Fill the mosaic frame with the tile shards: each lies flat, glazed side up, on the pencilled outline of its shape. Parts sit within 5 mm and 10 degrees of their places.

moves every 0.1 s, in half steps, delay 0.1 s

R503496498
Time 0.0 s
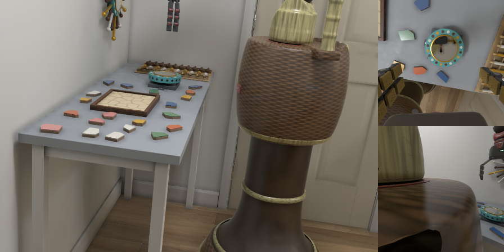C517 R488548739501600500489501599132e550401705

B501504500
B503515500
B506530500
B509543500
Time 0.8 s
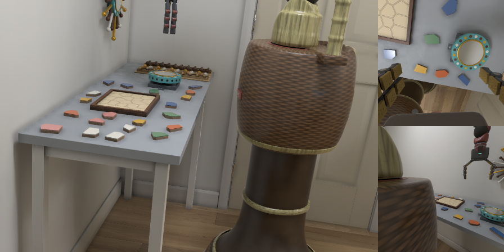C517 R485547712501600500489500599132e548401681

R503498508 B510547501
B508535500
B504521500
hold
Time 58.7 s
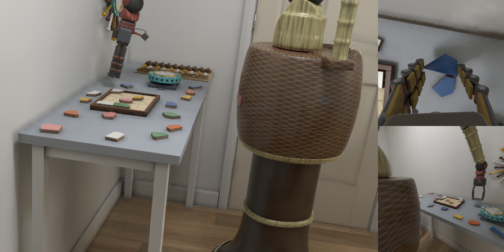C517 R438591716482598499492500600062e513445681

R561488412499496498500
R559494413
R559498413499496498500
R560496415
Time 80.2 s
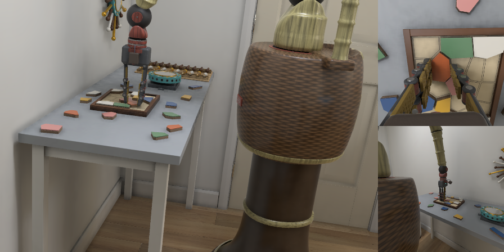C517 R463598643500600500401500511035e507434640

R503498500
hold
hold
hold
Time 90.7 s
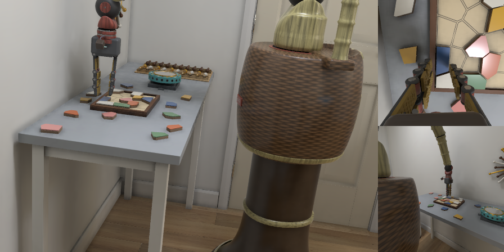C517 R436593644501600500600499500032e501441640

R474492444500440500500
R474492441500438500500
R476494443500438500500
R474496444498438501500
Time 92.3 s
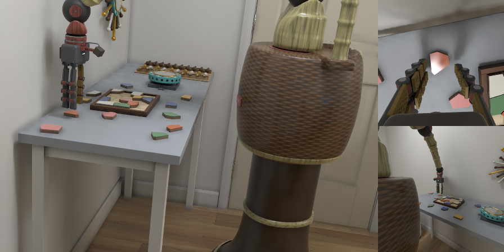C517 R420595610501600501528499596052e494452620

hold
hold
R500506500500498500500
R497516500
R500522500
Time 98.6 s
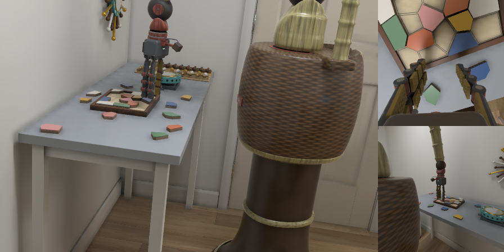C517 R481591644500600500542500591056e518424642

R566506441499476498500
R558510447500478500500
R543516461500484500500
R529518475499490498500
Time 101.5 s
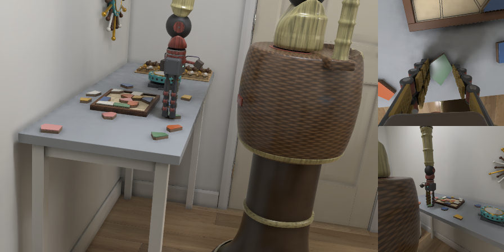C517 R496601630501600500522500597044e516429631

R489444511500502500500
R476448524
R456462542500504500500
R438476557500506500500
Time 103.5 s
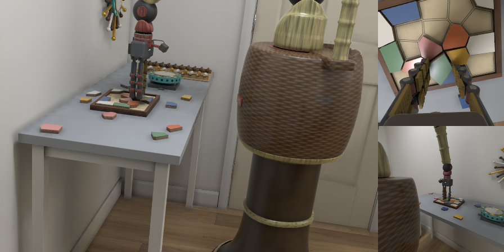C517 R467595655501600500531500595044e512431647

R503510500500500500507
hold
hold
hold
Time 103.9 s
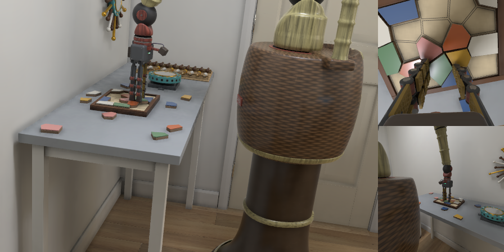C517 R467597655501600500531500595045e510433648

hold
R502488499
R500480500500500500512
R488474507500496500500
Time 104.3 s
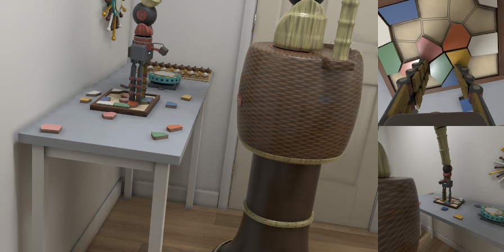C517 R467597655501600500531500595051e511433647

R472476517500490500500
R447478529500484500500
R430484540500480500500
R416488548500474500500
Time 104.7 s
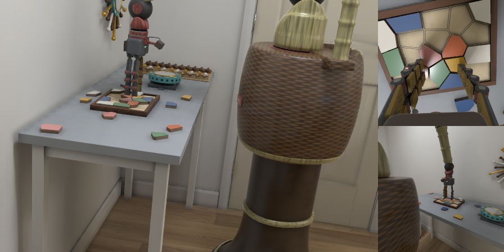C517 R461592658501600500525500597063e511432649

R408492552500472500500
R405494551501472502500
R407498550501472502500
R415502547501474502500
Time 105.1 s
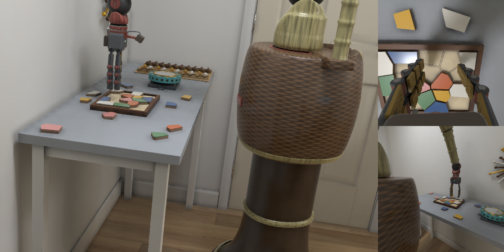C517 R441591668502600499506500600063e504439654

R425508541501476502500
R445514530501482502500
R466516519500490503500
R485510507500496503500
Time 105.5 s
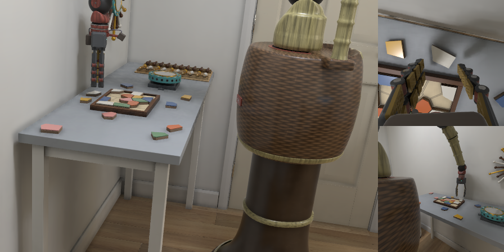C517 R425594677502600500488501599063e498451658

hold
hold
R503496498501500502500
R502500499
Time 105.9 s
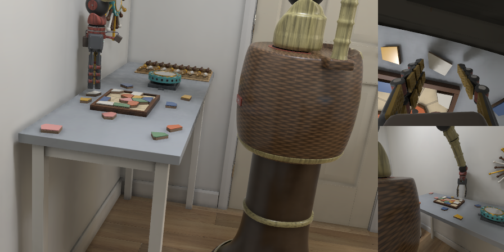C517 R423595678501600499487501599063e497453659

R502508499
R504516499
R504520499
R502520499
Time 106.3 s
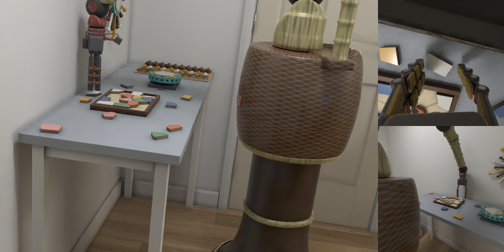C517 R423597678501600499486501599063e496455659

R502514499
R502508499501500502486
hold
hold
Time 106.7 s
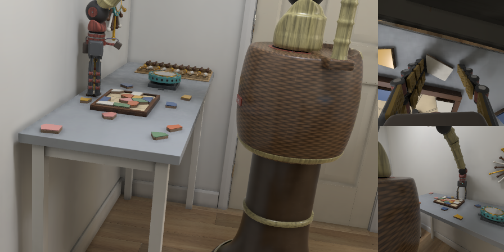C517 R423601678501600500487500599063e495457659

hold
hold
hold
R503492498500500500497
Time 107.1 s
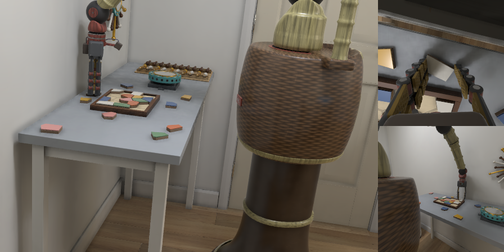C517 R423602678500600500486500599051e495458659

R503476498
R503458498
R506448495500510500500
R516454488500522500500
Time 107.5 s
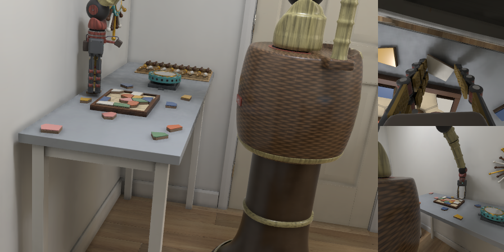C517 R423598678500600500486500599050e496454659

R524466482500538500500
R534476476500552500500
R539486472499562498500
R541492471500566500500
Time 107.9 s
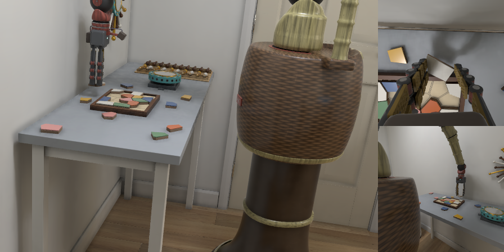C517 R428591675500600500512500599050e500447657

R544498468499568498500
R545498467499570498500
R544496468500570500500
R542496470500570500500
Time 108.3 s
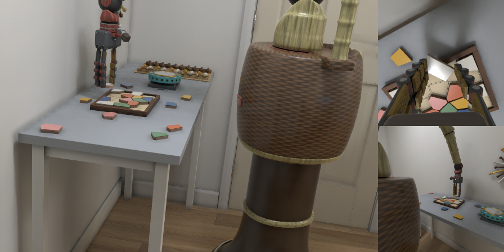C517 R436590669501600500557500582050e503441654

R544496468499570498500
R544496468499570498500
R541496468500570500500
R542496470500570500500
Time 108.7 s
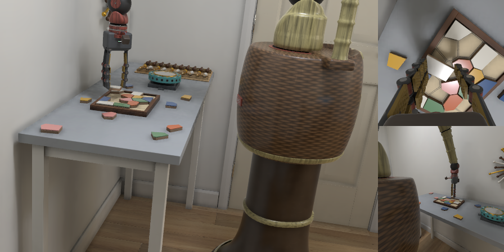C517 R445590662501600500590499544050e506437651

R544498468499568498500
R544496468499568498500
R544496468500570500500
R542496470500570500500
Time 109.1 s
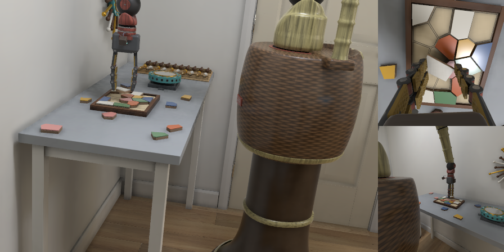C517 R453590656501600500600499495050e509433647

R542496470500570500500
R544496468499570498500
R542496470497570500500
R543500471498568501500
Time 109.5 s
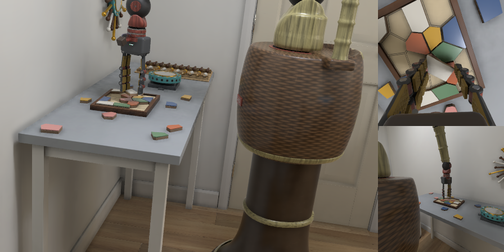C517 R462590650501600500585499447050e512429644

R540506474500564500500
R536510474499556498500
R525512480499542498500
R517512489500528500500
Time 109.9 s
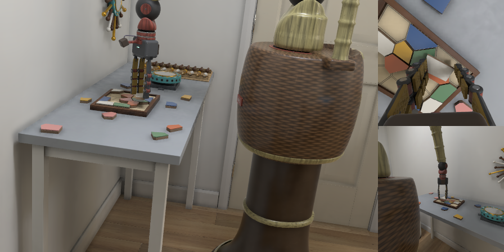C517 R470592644500600499552499415050e514428641

R509508495500514500500
hold
hold
hold
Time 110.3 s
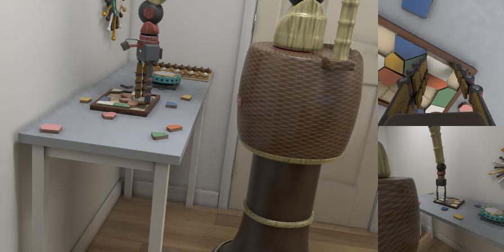C517 R472594642501600499541499409050e514429640

R501498502
R501500502
R501506502
R503510500
R503510500
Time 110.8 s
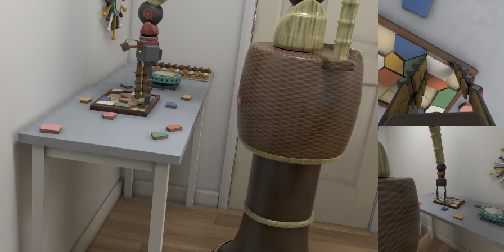C517 R472595643501600499541499409050e513429640

R502508499501500502506
R500504500
hold
hold
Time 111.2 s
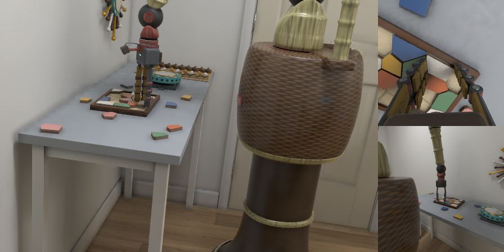C517 R472597643500600500541500409050e512431640

hold
hold
R503496500
R503488500
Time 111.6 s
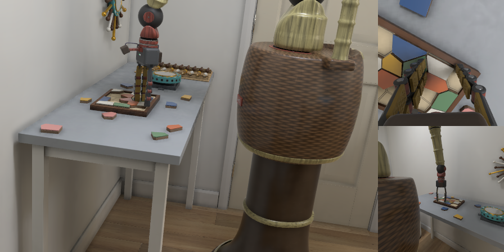C517 R472597643500600500541500409056e512431640

R504480502500500500496
R509474511500496500500
R521474524500490500500
R535478544500480500500
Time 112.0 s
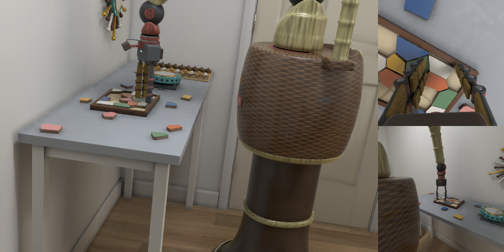C517 R473594644500600500543500410056e514429640

R545484561500474500500
R555490574500470500500
R560492577500468500500
R562494579502466499500
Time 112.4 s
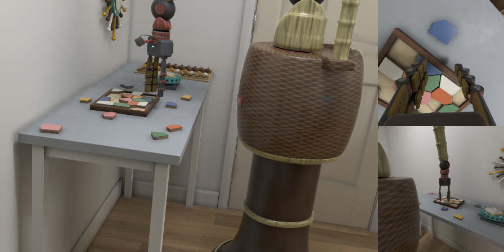C517 R483591657500600499559499419052e519424648

R562496579502464499500
R560500580502464499500
R562504579502466499500
R560506577502466499500
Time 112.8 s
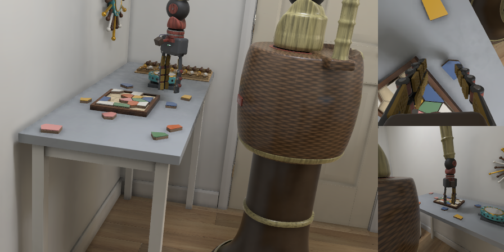C517 R495591673500600499578499437052e526423660

R560506577502466499500
R557508572502468499500
R549510563503472500500
R537512544503478500500
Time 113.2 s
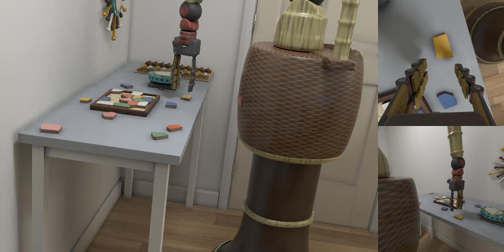C517 R507593689500600498590499456052e532424672

R525510529502486499500
R513504513
R504498505502498499500
hold
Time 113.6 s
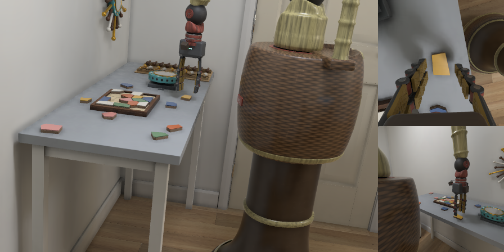C517 R511595695500600498593499464052e534426678

hold
hold
hold
R500508497
R500518497
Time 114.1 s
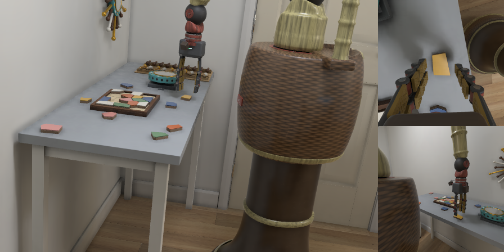C517 R511595695501600499593499465052e534426678

R502524496
R502522499
R503516498
R502508499501500502480
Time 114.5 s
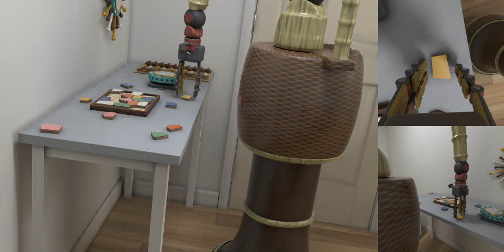C517 R510600695501600499593499465052e532430679

hold
hold
hold
hold
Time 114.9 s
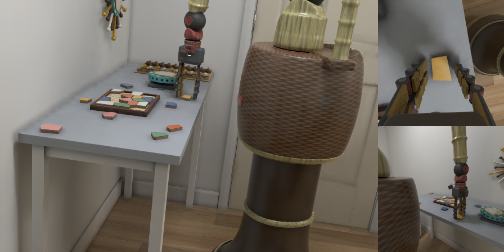C517 R510601695500600499594499465050e531431680

hold
hold
R502498499500500500497
hold
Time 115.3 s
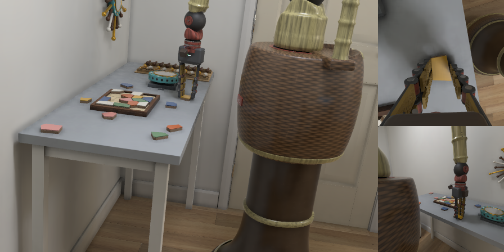C517 R510601695500600499594499465034e531431680

hold
R502494499
R503476498
R502458499500498500500
R493456495500490500500
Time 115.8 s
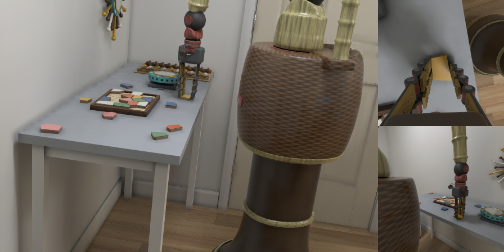C517 R510600694501600499594499465034e532430679

R485466491500478500500
R470474485500462500500
R460478481500446500500
R453482476500436500500
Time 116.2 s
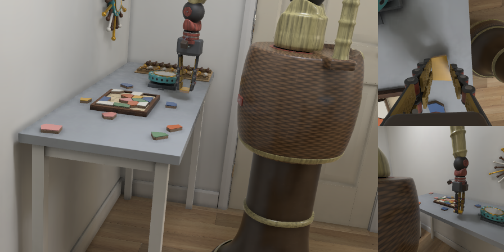C517 R507593693500600499598499479034e533424675

R449484474500432500500
R446488474500430500500
R446492474498428501500
R449496474498428501500
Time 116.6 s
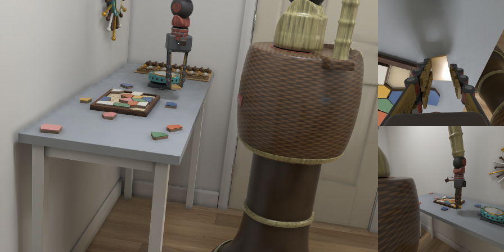C517 R496590688501600500596499527034e529424670

R447496475500430503500
R448498472501430502500
R448496472501428502500
R448496472500428500500
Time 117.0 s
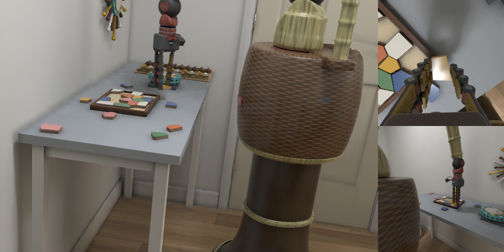C517 R485590683501600500570500571034e524426665

R449496474500428500500
R447496475498430501500
R447496475498430501500
R446496474500428503500
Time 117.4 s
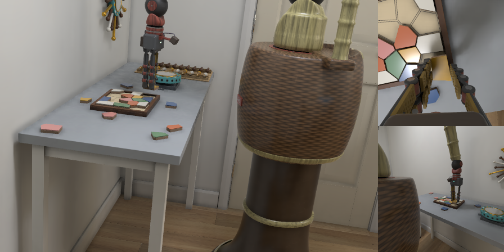C517 R474590677501600500525500597034e519428661

R448496472501428502500
R448496472501430502500
R446494474501430502500
R449496474500428500500
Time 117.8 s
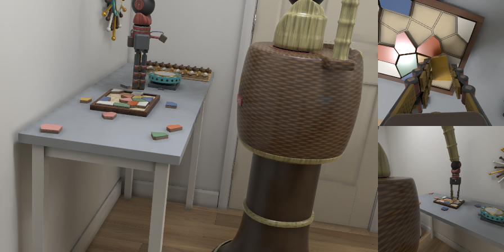C517 R462590672501600500474500597034e514431657

R449494474498428501500
R449496474498430501500
R447498475500430503500
R453504476501434502500
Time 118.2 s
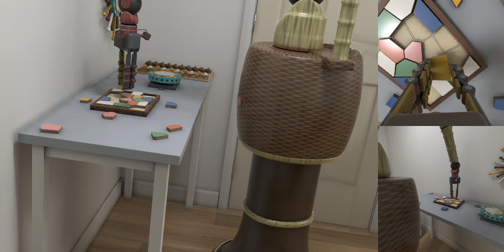C517 R451590667501600500430501571034e509435653

R457508478501442502500
R469512483500458500500
R481514489500472500500
R493508495500486503500
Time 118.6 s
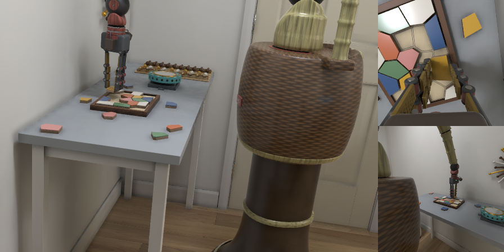C517 R442592662501600500407501537034e505440650

R502500499500496503500
R503496500
hold
hold
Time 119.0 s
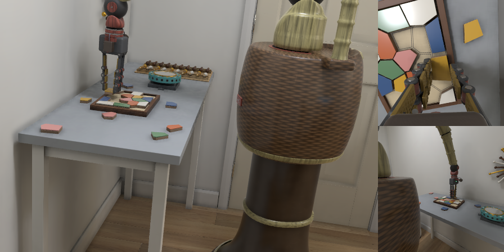C517 R441594662500600500405500531034e504441650

R500498497
R502500496
R503506498502500499500
R504510499
